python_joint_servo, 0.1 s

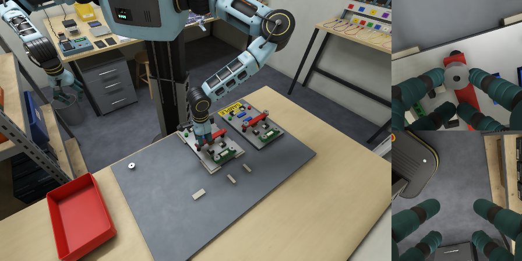R joints 64 72 -89 131 71 -82 113, 324 -257 192, -7 -6 -100, 61 -79 0, 31, tips 19 -23 131, 19 24 131, -19 24 131, -19 -23 131. L joints 58 73 -101 118 -121 64 -92, 317 313 87, -5 7 -100, -84 -55 0, 19, tips 19 17 131, 19 -18 131, -19 -8 128, -19 8 128. Torso joints 867. Base. Camera 810 428 716, -64 -19 -75, -27 96 -1
right.servo_j([1.124, 1.260, -1.554, 2.278, 1.231, -1.437, 1.968])
right.gripper.move(0.031)
right.move_thumb(0.019, -0.023, 0.131)
right.move_index(0.019, 0.024, 0.131)
right.move_middle(-0.019, 0.024, 0.131)
right.move_ring(-0.019, -0.023, 0.131)
left.servo_j([1.010, 1.273, -1.756, 2.053, -2.113, 1.124, -1.613])
left.gripper.move(0.019)
left.move_thumb(0.019, 0.017, 0.131)
left.move_index(0.019, -0.018, 0.131)
left.move_middle(-0.019, -0.008, 0.128)
left.move_ring(-0.019, 0.008, 0.128)
torso.move(0.867)
base.move(0.000, 0.000, 0.000)

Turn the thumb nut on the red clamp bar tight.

right.servo_j([1.123, 1.260, -1.555, 2.278, 1.230, -1.436, 1.968])
right.move_thumb(0.019, -0.024, 0.131)
right.move_index(0.019, 0.023, 0.131)
right.move_middle(-0.019, 0.023, 0.131)
left.servo_j([1.093, 1.264, -1.852, 2.057, -2.168, 1.093, -2.171])
left.gripper.move(0.004)
left.move_thumb(0.019, 0.011, 0.129)
left.move_index(0.019, -0.006, 0.127)
left.move_middle(-0.019, -0.009, 0.128)
